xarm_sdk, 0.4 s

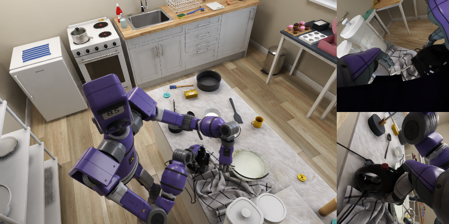R 370 170 143, 49 9 -86, -19 98 -1, 76, tips 21 2 125, 20 94 127, 2 92 125, -13 93 122. L 489 169 168, -4 16 -99, -20 96 17, 58, tips 15 -10 124, 21 -83 125, 4 -83 125, -12 -84 121. Base. Camera 494 -435 1209, -29 61 -73, 93 36 -7
right.set_servo_cartesian([369.6, 169.9, 143.4, -179.6, 30.2, -169.0])
right.set_gripper_position(674)
right.move_thumb(21.1, 1.8, 124.6)
right.move_index(19.7, 94.1, 127.4)
right.move_middle(1.8, 91.8, 125.1)
right.move_ring(-12.7, 92.9, 121.9)
left.set_servo_cartesian([488.6, 168.5, 167.8, 170.3, -0.6, -168.0])
left.set_gripper_position(512)
left.move_thumb(14.8, -10.2, 124.4)
left.move_index(20.9, -82.8, 125.2)
left.move_middle(4.1, -83.2, 125.3)
left.move_ring(-12.2, -83.7, 121.3)
base.move(0.0, 0.0, 0.0)

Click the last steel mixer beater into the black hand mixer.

right.set_servo_cartesian([367.4, 170.5, 140.3, -179.9, 29.9, -169.1])
right.set_gripper_position(545)
right.move_thumb(27.0, 56.8, 110.6)
right.move_index(20.4, 69.6, 128.5)
right.move_middle(2.7, 79.0, 124.1)
right.move_ring(-12.8, 94.7, 121.9)
left.set_servo_cartesian([494.8, 197.3, 260.0, 170.9, 0.6, -162.5])
left.set_gripper_position(446)
left.move_thumb(14.9, -12.6, 124.4)
left.move_index(20.8, -81.9, 125.2)
left.move_middle(4.2, -80.2, 125.4)
left.move_ring(-12.2, -82.0, 121.3)
base.move(-0.1, 0.0, 0.0)
